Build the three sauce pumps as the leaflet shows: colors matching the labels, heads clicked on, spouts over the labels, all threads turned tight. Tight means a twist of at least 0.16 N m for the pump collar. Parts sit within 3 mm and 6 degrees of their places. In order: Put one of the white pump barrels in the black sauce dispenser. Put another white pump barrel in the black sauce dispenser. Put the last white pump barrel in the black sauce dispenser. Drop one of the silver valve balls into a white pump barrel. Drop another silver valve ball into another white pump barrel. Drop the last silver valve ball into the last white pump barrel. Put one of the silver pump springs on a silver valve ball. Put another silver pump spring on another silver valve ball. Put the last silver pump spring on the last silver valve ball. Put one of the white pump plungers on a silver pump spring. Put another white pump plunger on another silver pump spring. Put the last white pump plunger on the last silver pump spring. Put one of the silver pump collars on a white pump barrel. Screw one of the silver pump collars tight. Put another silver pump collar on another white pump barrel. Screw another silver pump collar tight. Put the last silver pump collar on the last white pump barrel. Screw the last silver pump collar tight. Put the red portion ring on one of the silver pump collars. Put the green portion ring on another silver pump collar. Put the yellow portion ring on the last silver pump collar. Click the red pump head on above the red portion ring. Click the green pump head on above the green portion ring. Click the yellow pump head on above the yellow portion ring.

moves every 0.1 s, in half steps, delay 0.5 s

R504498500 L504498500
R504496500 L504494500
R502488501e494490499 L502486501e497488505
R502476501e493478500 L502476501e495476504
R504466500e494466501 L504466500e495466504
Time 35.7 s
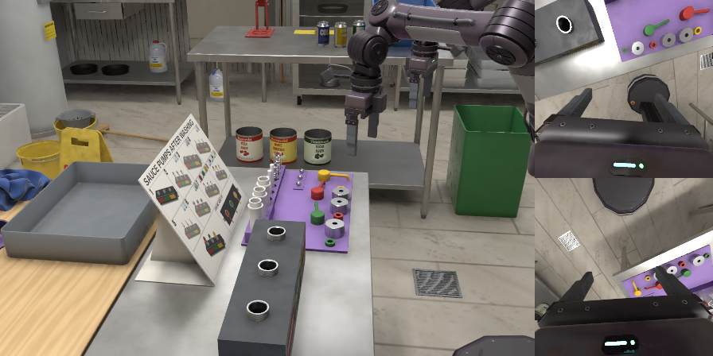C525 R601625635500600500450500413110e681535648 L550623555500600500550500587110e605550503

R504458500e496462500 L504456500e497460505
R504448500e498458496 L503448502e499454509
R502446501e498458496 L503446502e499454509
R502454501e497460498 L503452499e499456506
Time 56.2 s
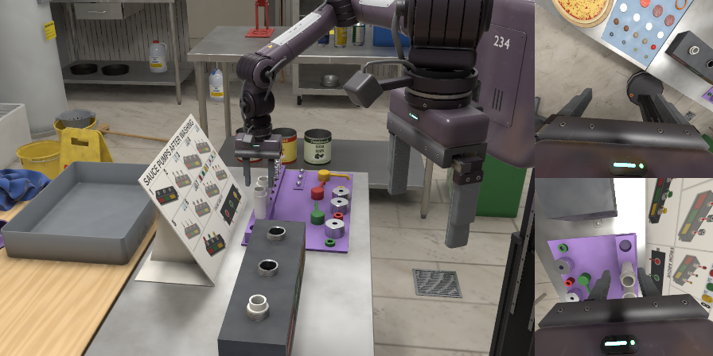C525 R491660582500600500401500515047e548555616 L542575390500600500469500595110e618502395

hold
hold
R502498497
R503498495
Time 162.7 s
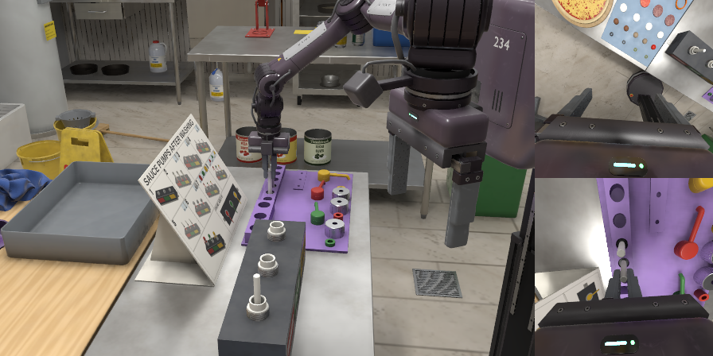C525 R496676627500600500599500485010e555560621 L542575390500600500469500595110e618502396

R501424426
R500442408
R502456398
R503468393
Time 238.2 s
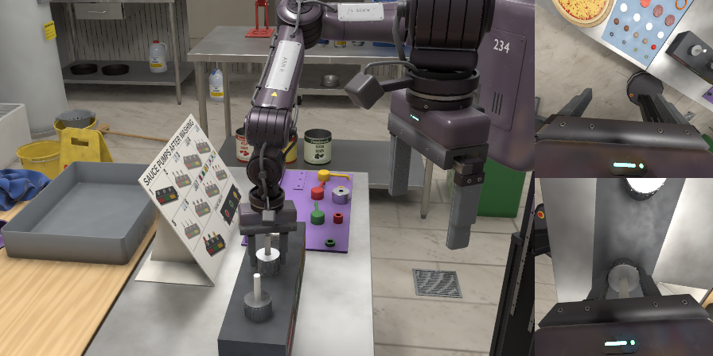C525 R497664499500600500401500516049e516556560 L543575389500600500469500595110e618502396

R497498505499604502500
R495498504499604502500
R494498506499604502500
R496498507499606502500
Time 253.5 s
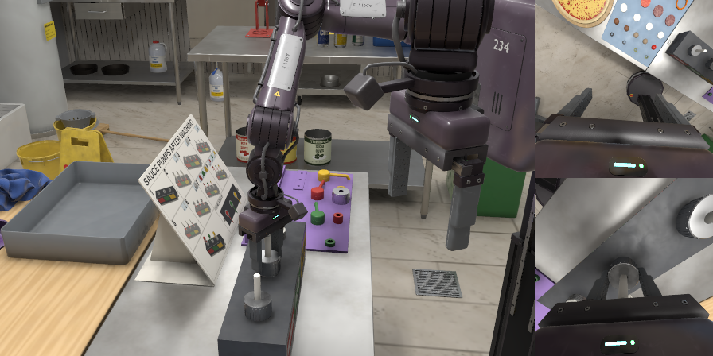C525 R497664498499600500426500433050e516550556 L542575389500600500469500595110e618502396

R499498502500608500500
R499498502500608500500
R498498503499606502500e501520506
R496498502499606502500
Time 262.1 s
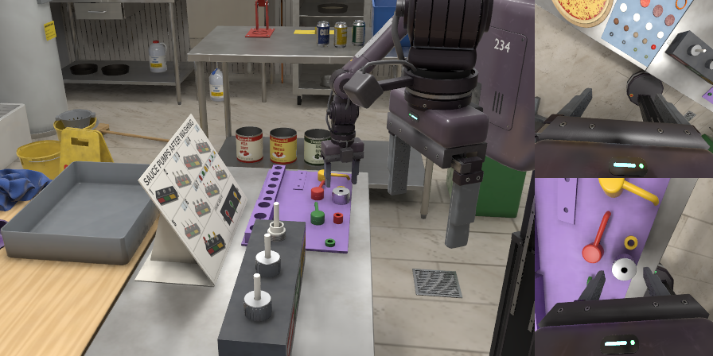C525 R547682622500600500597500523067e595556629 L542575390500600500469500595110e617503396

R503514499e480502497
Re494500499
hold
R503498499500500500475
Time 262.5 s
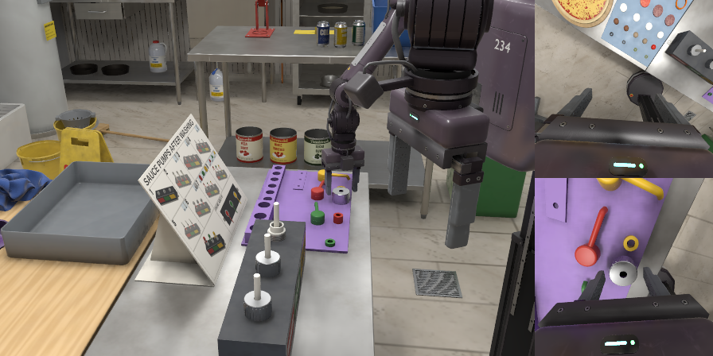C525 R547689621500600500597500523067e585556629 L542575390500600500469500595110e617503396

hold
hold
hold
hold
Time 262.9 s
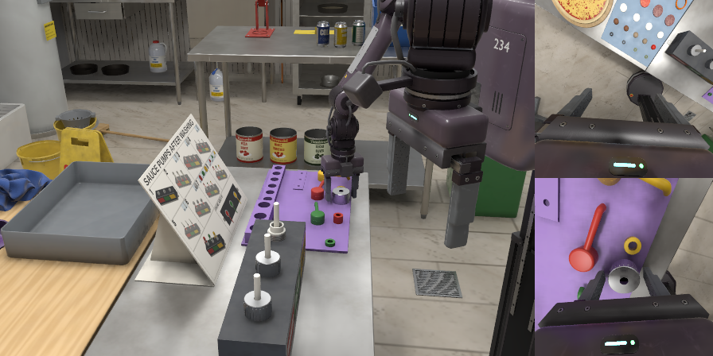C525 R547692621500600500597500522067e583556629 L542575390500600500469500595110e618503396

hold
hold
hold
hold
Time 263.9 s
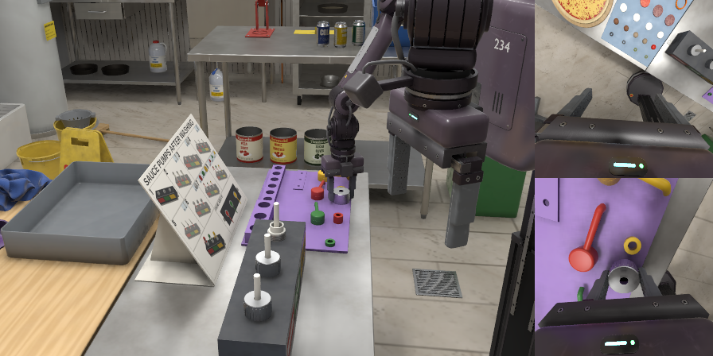C525 R547692621500600500597500523050e582556629 L542575390500600500469500595110e617502396

R464452418502452501500
R463456416500448500500
R464456414498448499500
R464456414500448500500
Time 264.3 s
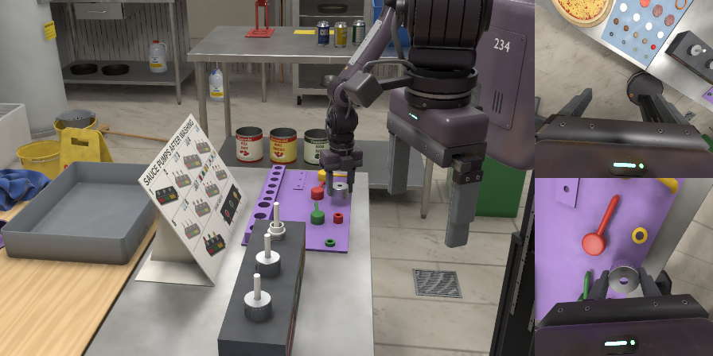C525 R543681611500600500591500542050e586553629 L542575390500600500469500595110e617503396

R463456416500448500500
R464456414500450500500
R464456414500450500500
R464456414500450500500
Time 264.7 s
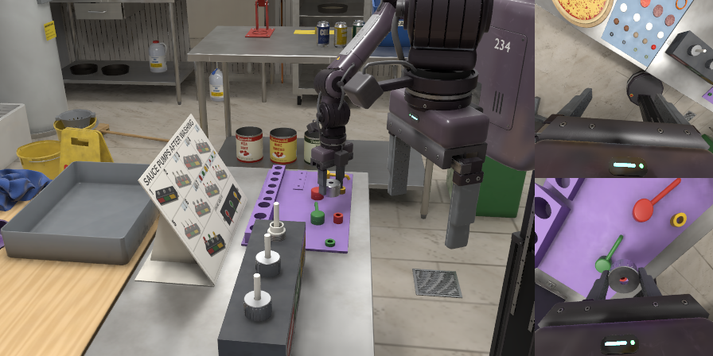C525 R536673595500600500571500570050e581554629 L542575390500600500469500595110e617502396

R463456416500448500500
R465456417500448500500
R466456415500450500500e416504457
R464456414500450500500
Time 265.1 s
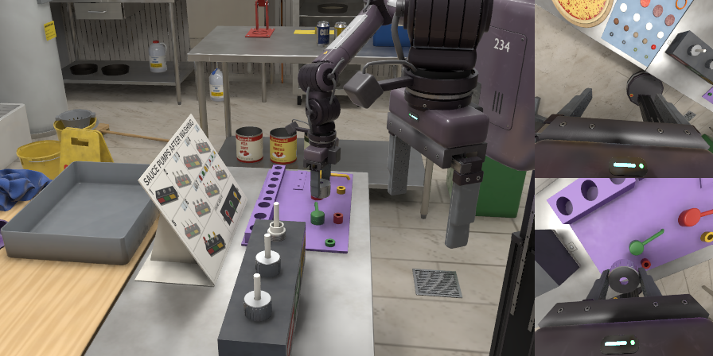C525 R527663576500600500539500592050e569558626 L542575390500600500469500595110e618502396

R463456416500450500500
R466458415500450500500e423482438
R469460422500452500500e431464436
R475466442500464500500e449458445
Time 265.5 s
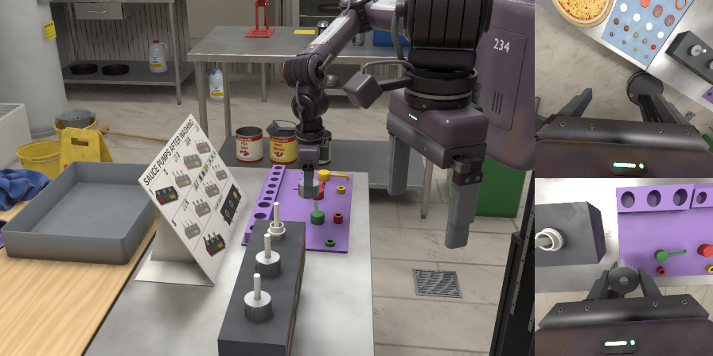C525 R518652555500600500496500600050e552560619 L542575390500600500469500595110e618502396

R485478463500478500500e470468465
R496490483497490501500e486484477
R501496498e497496493
R501498503500500500500
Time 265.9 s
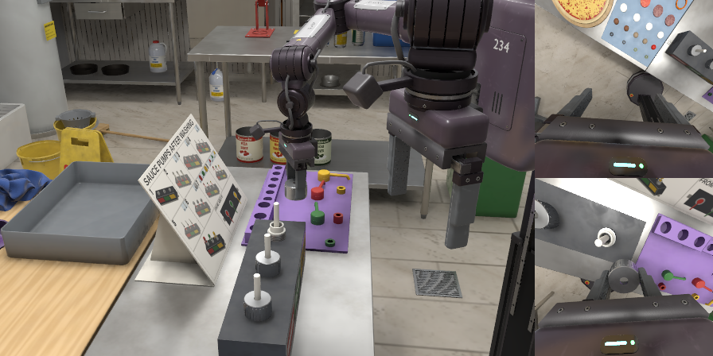C525 R510644538500600500460500591050e535556605 L542575390500600500469500595110e618502396

hold
hold
hold
hold
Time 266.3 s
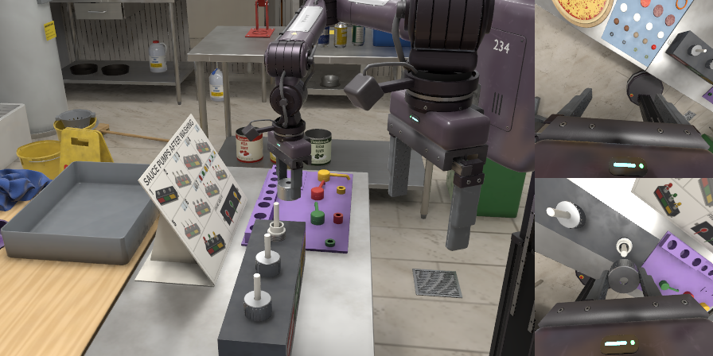C525 R508642534500600500453500588050e532551601 L542575390500600500469500595110e618502396

hold
R502500504
hold
hold
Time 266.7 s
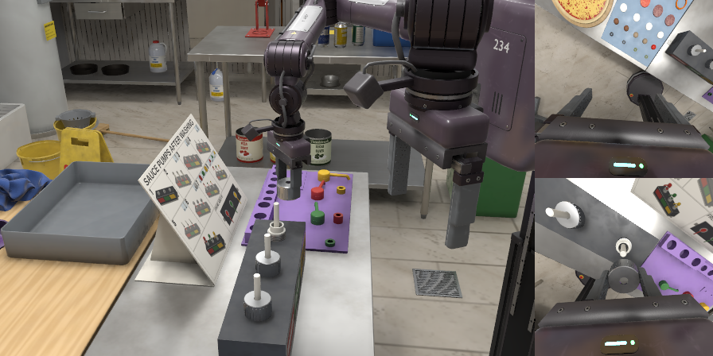C525 R508642534500600500453500588050e531552600 L542575390500600500469500595110e618503396

hold
R486506492e487494483
R472512485e479488470
R469510485e480490471
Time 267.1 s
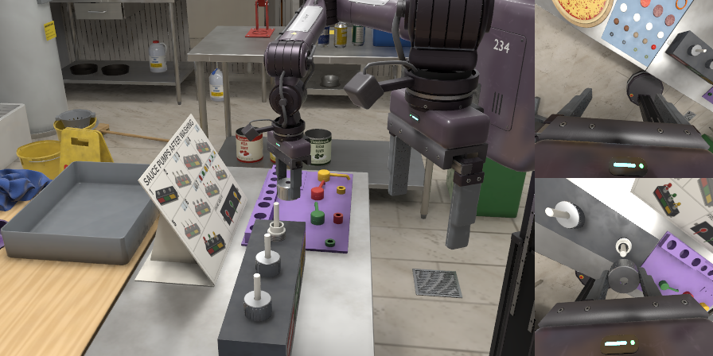C525 R508642535500600500453500588050e532552601 L542575390500600500469500595110e618503396

R479510489
R492514495
R499520502
R503524502
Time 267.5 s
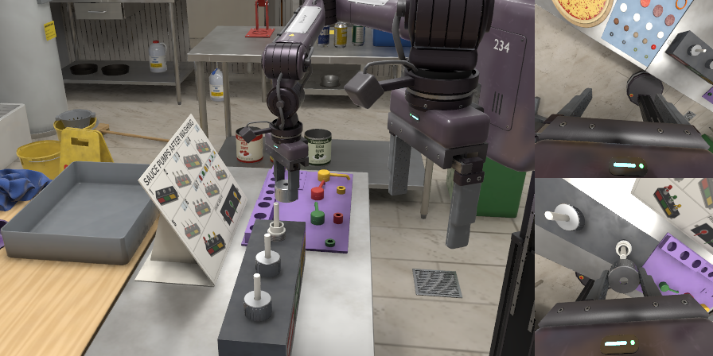C525 R505644533500600500453500588050e529550598 L542575390500600500469500595110e618502396

R503524502
R500518500
R500514500
R502510501
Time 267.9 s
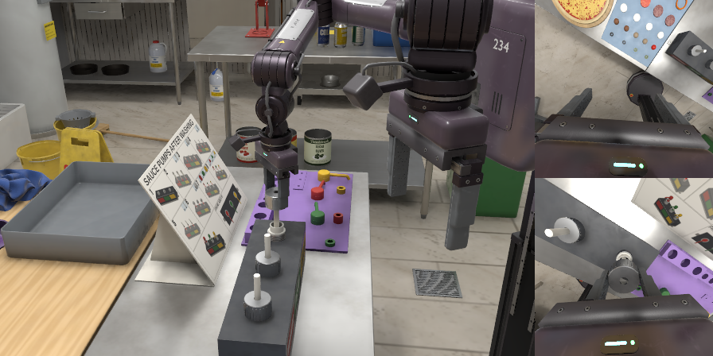C525 R502647531500600500453500588050e528551595 L542575390500600500469500595110e618502396

R503508502
R503504502
hold
hold
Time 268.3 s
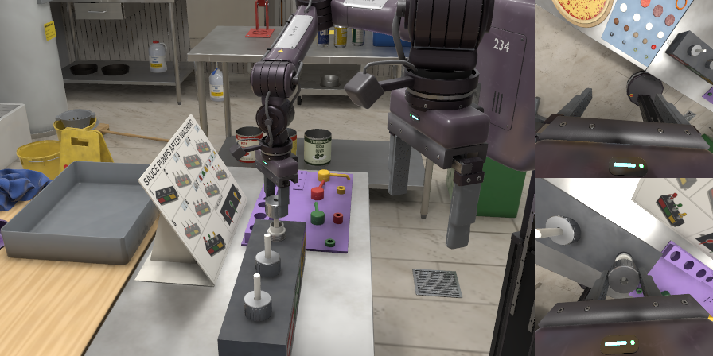C525 R501652531500600500453500588050e527553594 L542575390500600500469500595110e618502396

R502514501
R502530501
R502540501
R503540499
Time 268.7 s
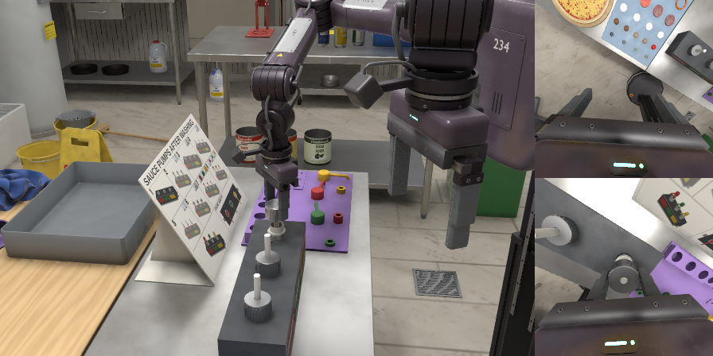C525 R502653531500600500453500588050e527554594 L542575390500600500469500595110e618502396

R504532500
R503518502499506502500
R502508501499544502500
R504506500498584499500e497512493
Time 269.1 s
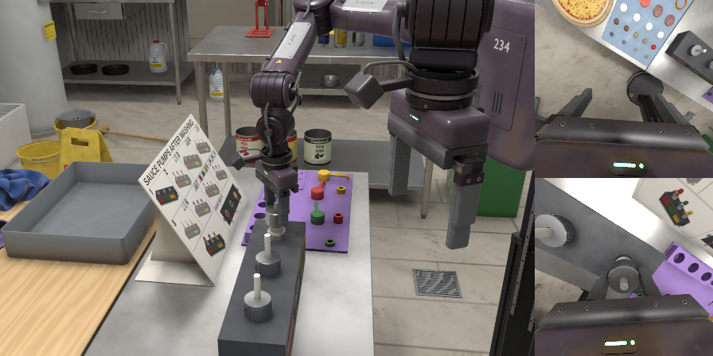C525 R502660531500600501453500588050e526556593 L542575390500600500469500595110e618502396

R504506500498602499500
R504504500498606499500
R504504500498606499500
R504504500498606499500
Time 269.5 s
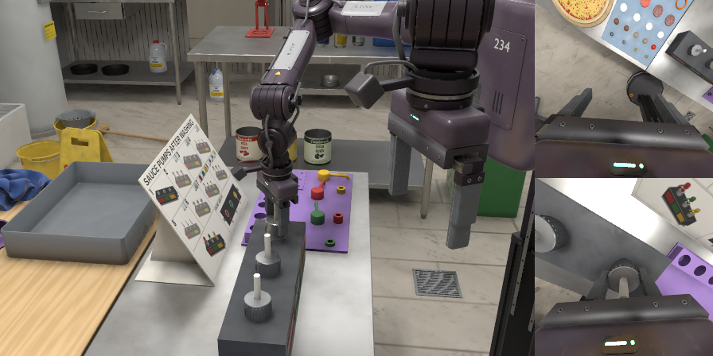C525 R501663531499600500466499594050e526559592 L542575390500600500469500595110e618502396

R504504500498606499500e502512501
R504504500498606499500
R504504500497606501500
R506504501497608501500
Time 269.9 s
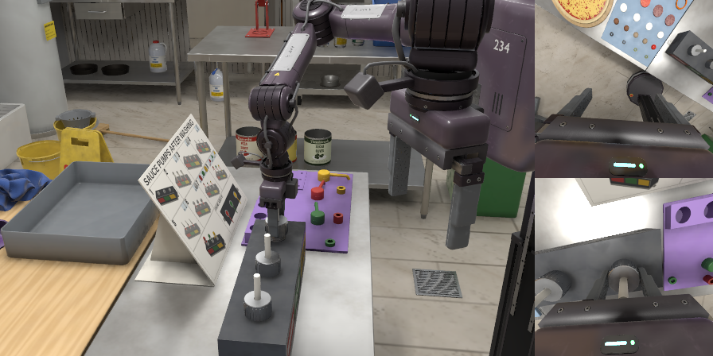C525 R501664531499600501542500591050e526562593 L542575390500600500469500595110e618503396

R506504501497608501500e503514502
R506504501499606502500
R506502501500606500500
R506502501500606500500
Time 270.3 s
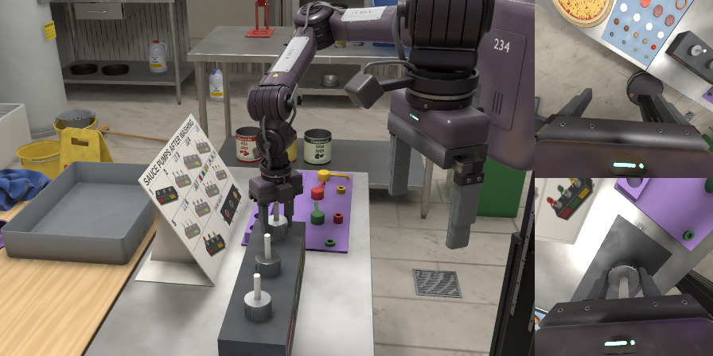C525 R501664531500600501594500533050e527565594 L542575390500600500469500595110e618502396

R506502501500606500500e502508501
R506502501499606502500
R506502501499606502500
R506502501500600500500
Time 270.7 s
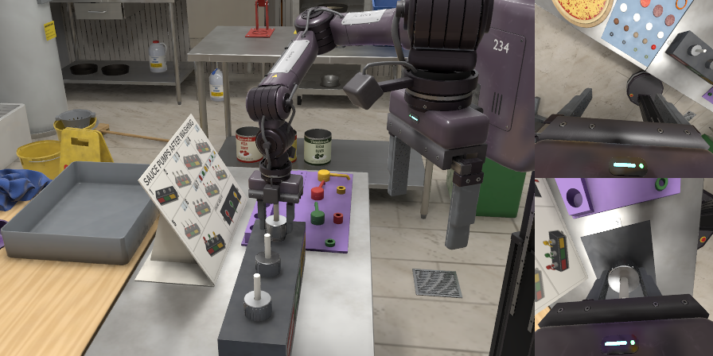C525 R501664531500600500590500455050e528567594 L542575390500600500469500595110e618503396

R506502501500562500500
R506502501500522500500
hold
hold
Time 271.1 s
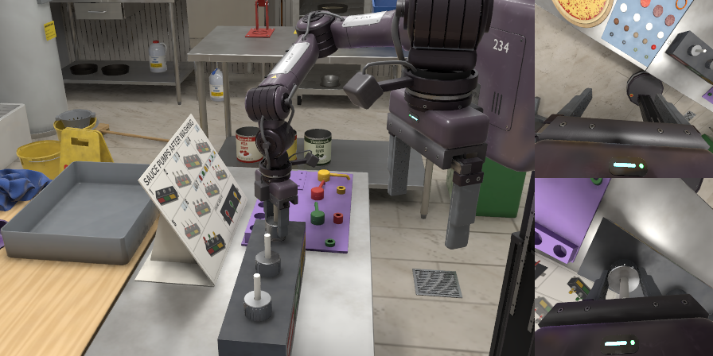C525 R501664531499600500530500405050e529570595 L542575390500600500469500595110e618503396

R506502501500500500511
hold
hold
hold
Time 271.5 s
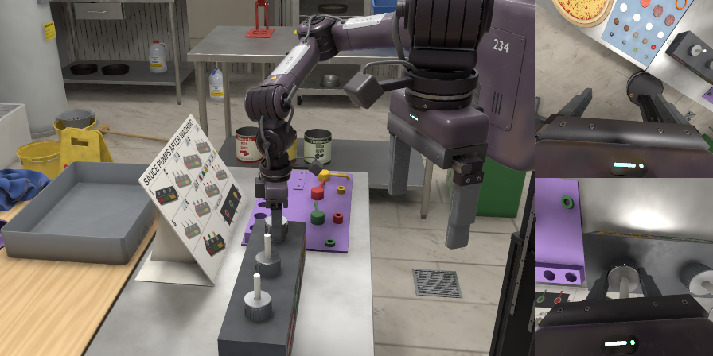C525 R501664531499600500503500400050e529571595 L542575390500600500469500595110e618503396

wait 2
R502498501500476500500
R502498501500432500500e493486493
R500498500500402500500
R501498498500392500500
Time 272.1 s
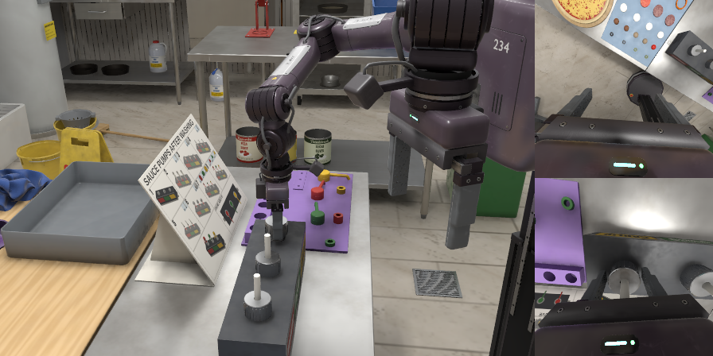C525 R502664531500600500503500400061e529571595 L542575390500600500469500595110e618503396

R503500502500390500500
R502498501500390500500
R502498501500390500500e493484493
R503498499500390500500
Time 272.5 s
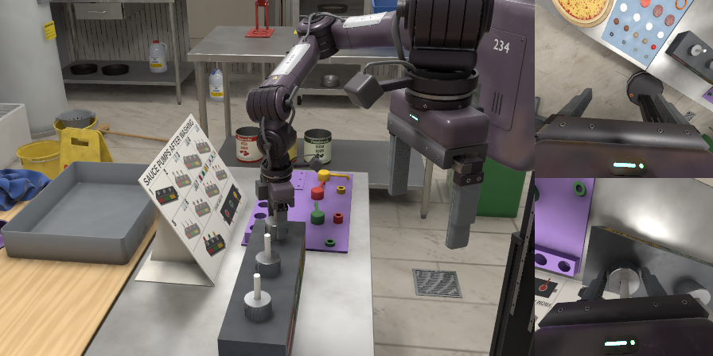C525 R502664531500600500555500416061e529569595 L542575390500600500469500595110e618503396

R502498501500390500500
R502498501500390500500
R503500502500390500500e494488491
R502498501500392500500
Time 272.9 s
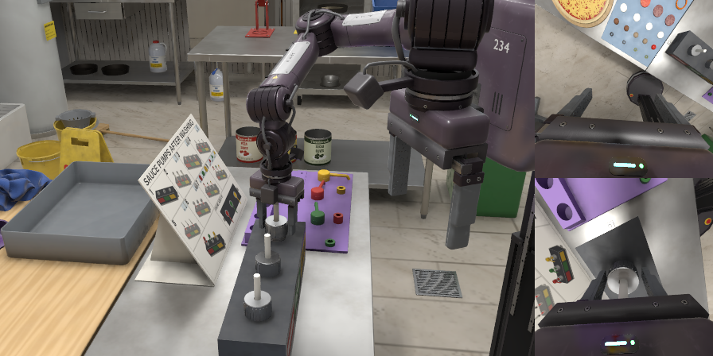C525 R502664531500600500599500485061e528567594 L542575390500600500469500595110e618503396

R502498501500392500500
R502500501499390502500e494484491
R503500499500390500500
R503498499500390500500
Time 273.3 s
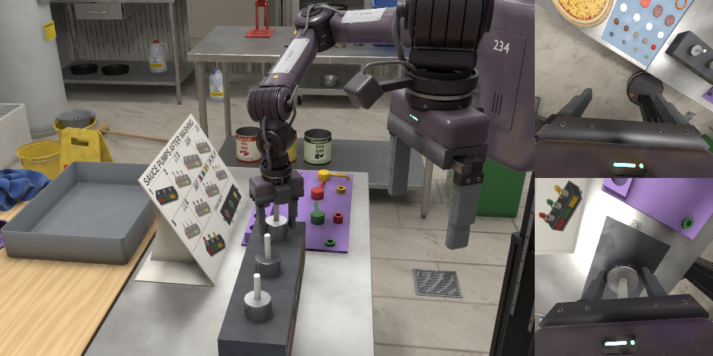C525 R502664531500600500584500555061e527564594 L542575390500600500469500595110e618503396

R502498501500390500500
R501498503500392500500e493482489
R502498501500392500500
R502498501500390500500
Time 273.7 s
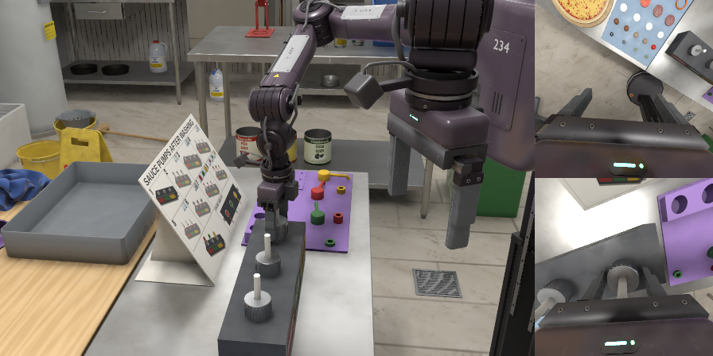C525 R502664531500600500506500600061e526561592 L542575390500600500469500595110e618503396

R502500501500390500500
R502498501500390500500
R503498502500390500500e498496496
R502498501500390500500
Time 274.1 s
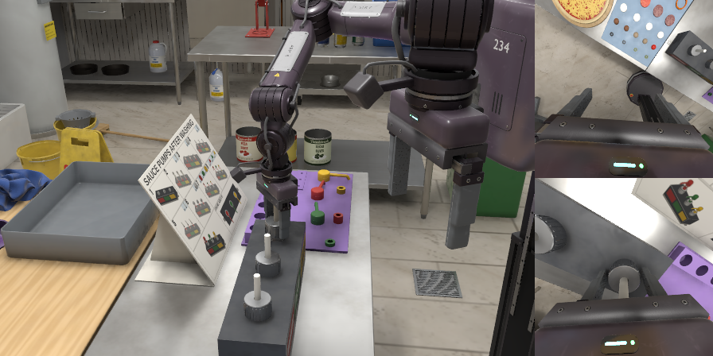C525 R502664531500600500438500578061e525557591 L542575390500600500469500595110e618502396

R502500501500392500500e498504496
R503500499498390499500
R503500502500416500500
R502498501500460500500
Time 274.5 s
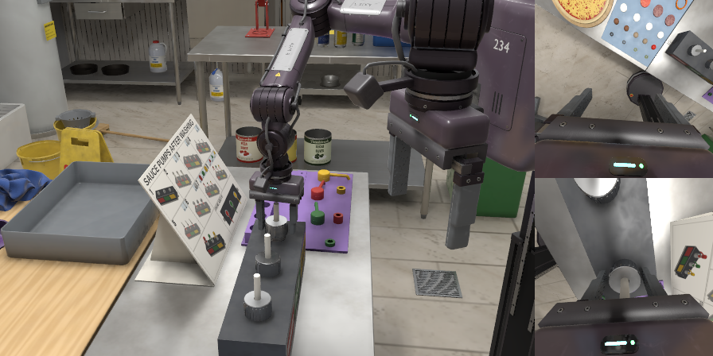C525 R502664531500600501400500496061e524555590 L542575390500600500469500595110e618503396

hold
hold
R502498501500500500481
hold
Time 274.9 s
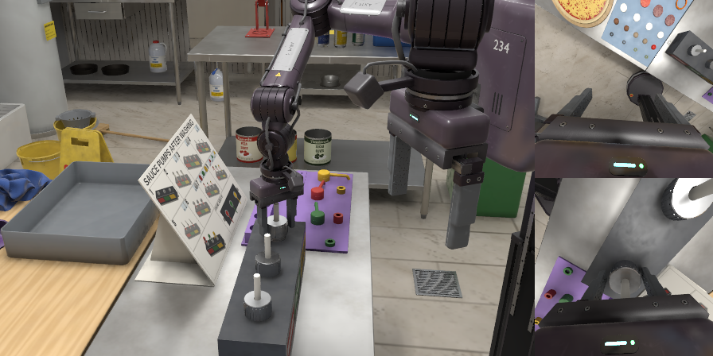C525 R502664532500600500425500434061e524554590 L542575390500600500469500595110e618503396

hold
hold
hold
hold
R503498502500524500500
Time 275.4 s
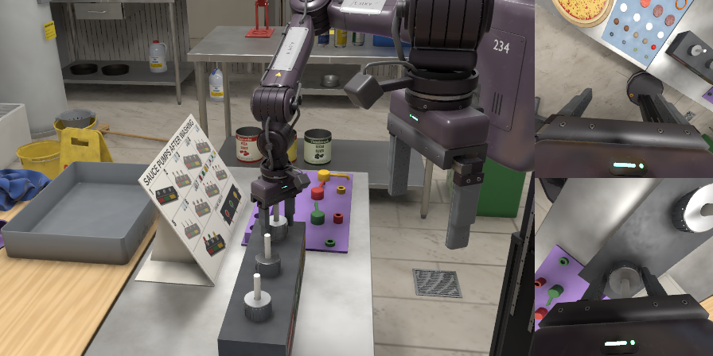C525 R501664531500600500426500433051e524554589 L542575390500600500469500595110e618503396

R503498502500566500490
R503498502500596500500
R505498503500604500500
R505498503500604500500
R505498503500604500500
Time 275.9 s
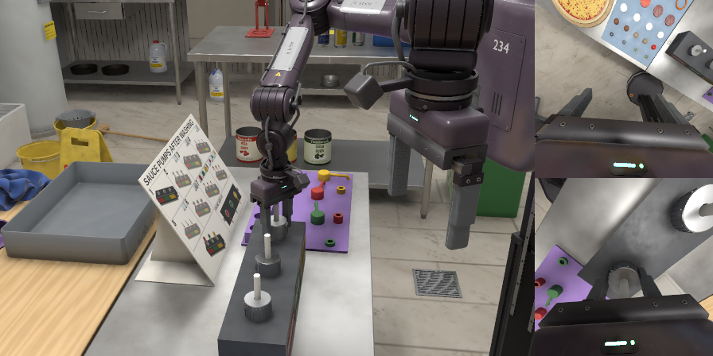C525 R501664531500600500422500438050e524554590 L542575390500600500469500595110e618503396

R505498503500606500500e500510500
R505498503500606500500
R507498504500604500500
R508498503500604500500
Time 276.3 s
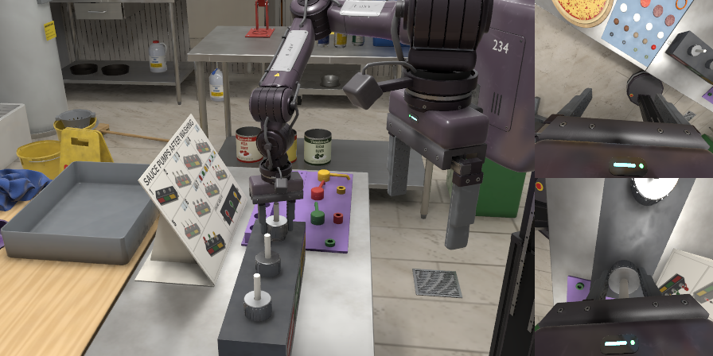C525 R501664531500600500400500498050e525558592 L542575390500600500469500595110e618503396

R508498503500606500500
R508498503500606500500
R508498503500604500500e502510501
R509496501500604500500e499506497
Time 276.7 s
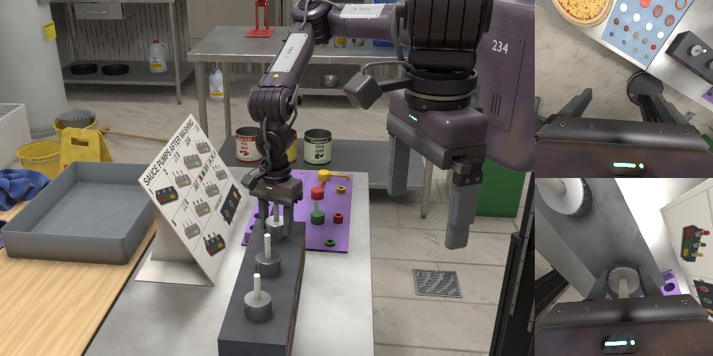C525 R501664531500600500429500570050e526561593 L542575390500600500469500595110e618503396

R509496501500604500500
R507496500500604500500
R507496500500604500500
R507496500500604500500
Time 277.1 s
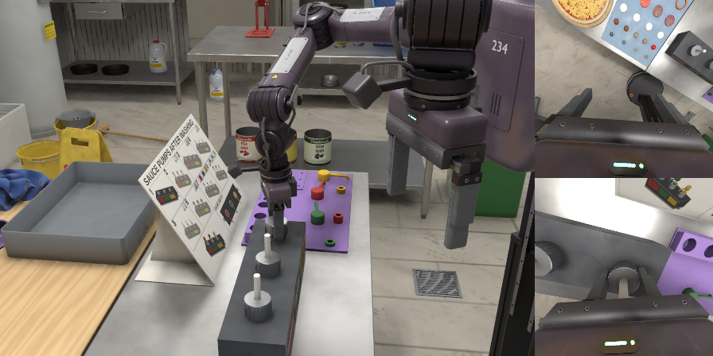C525 R501665531500600500500500600050e527564594 L542575390500600500469500595110e618503396

R507496500500604500500
R507496500500606500500e499508497
R506496499500606500500
R506496499500604500500
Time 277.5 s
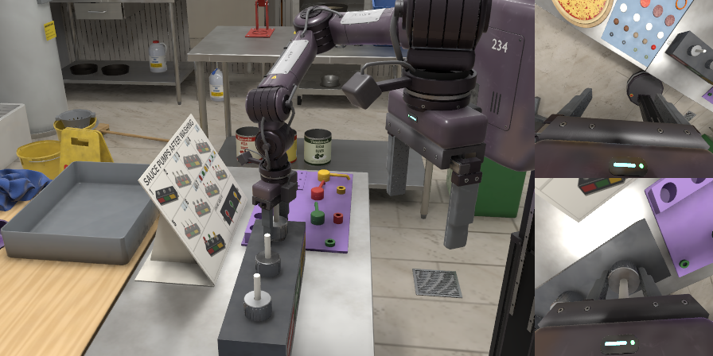C525 R501665532500600500578500563050e528567595 L542575390500600500469500595110e618502396

R506496499500604500500
R506494499500604500500
R504494498500604500500e499506497
R503494499500606500500e494494494
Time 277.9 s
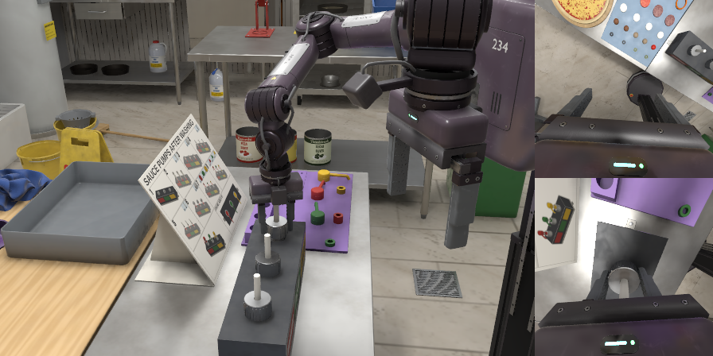C525 R501665532500600500600500498050e529570595 L542575390500600500469500595110e618503396

R503494499500606500500e494492494
R503494499500604500500
R503494499500580500500
R502494501500538500500
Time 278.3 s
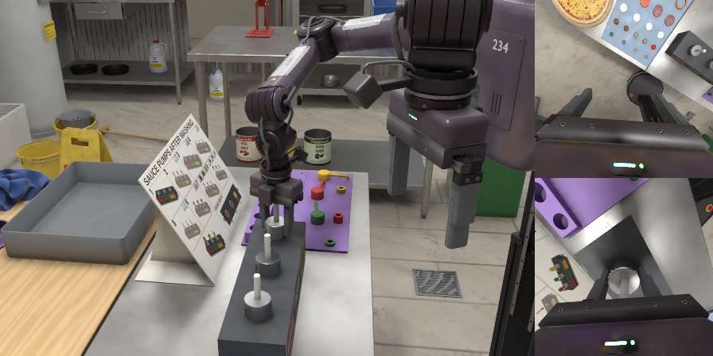C525 R502665532500600500569500428050e530572596 L542575390500600500469500595110e618503396

hold
hold
hold
R503494502500500500511
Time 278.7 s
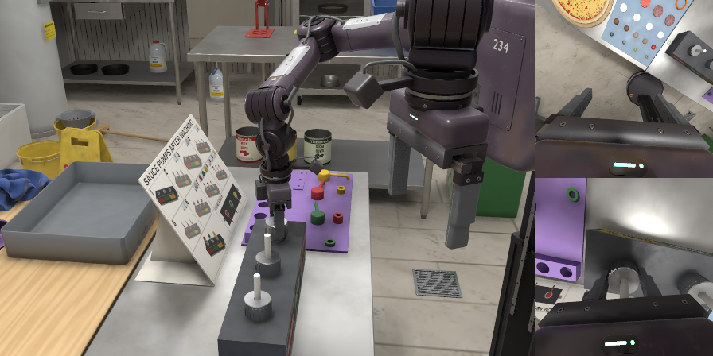C525 R502665531500600500499500400050e530572595 L542575390500600500469500595110e618502396

hold
hold
hold
hold
hold
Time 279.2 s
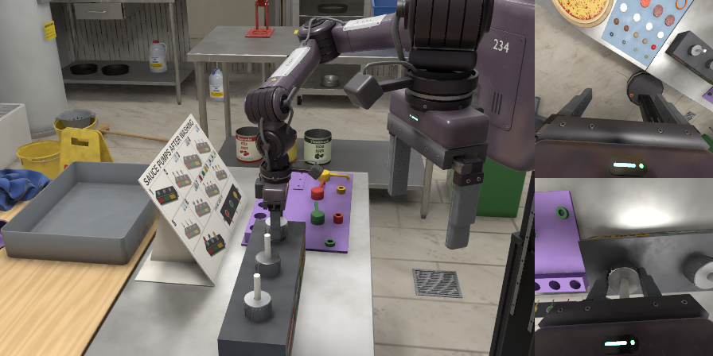C525 R502665531500600500490500401050e530572596 L542575390500600500469500595110e618503396

R501500498500478500500
R501500498500436500500
R502498501500406500500e493488493
R503498502500396500500
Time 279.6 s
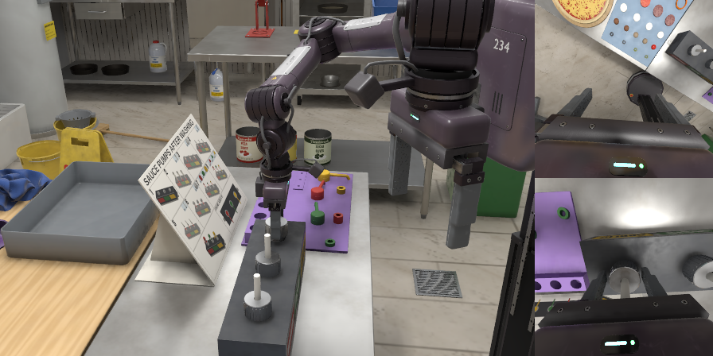C525 R502664532500600500490500401061e530572596 L543575390500600500469500595110e618502396

R503498502499396502500
R503500502500396500500e495488497
R502498501500396500500
R500498500500396500500
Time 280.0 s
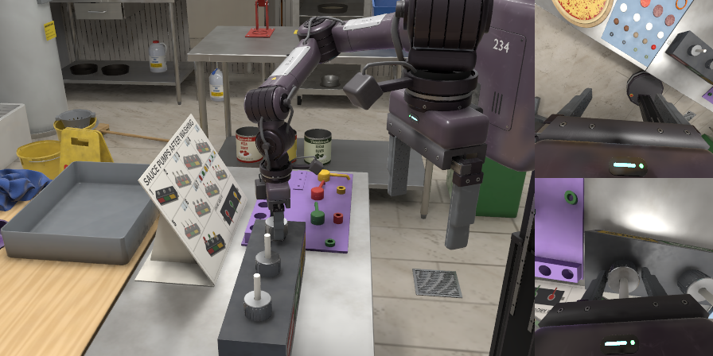C525 R502664531500600500531500405061e529571595 L542575390500600500469500595110e618503396

R502498501500396500500
R503498499500396500500e493484493
R503498499499396502500
R502498501501396503500
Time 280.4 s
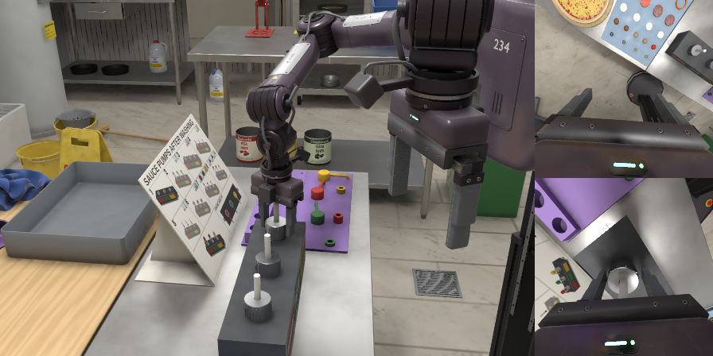C525 R502664531500600500594500465061e528568595 L542575390500600500469500595110e618503396

R503500502502396501500
R503500502500396500500e494488491
R502498501500396500500
R502498501500396500500
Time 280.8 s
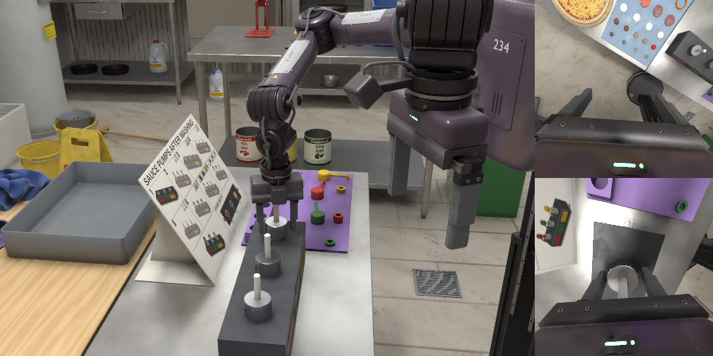C525 R502664531500600500594500533061e527566594 L542575390500600500469500595110e618503396

R502498501500396500500e494486491
R502498501500396500500
R500498500500396500500
R502498501500396500500e493486489
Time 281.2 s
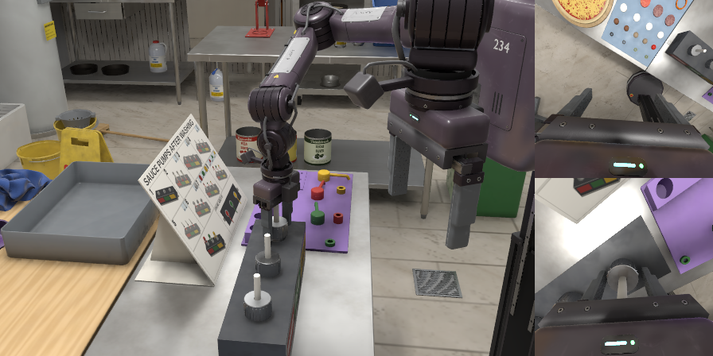C525 R502664531500600500543500590061e527563593 L542575390500600500469500595110e618502396

R502500501500396500500
R502498501500396500500
R503498502500396500500e494482491
R503498499500396500500
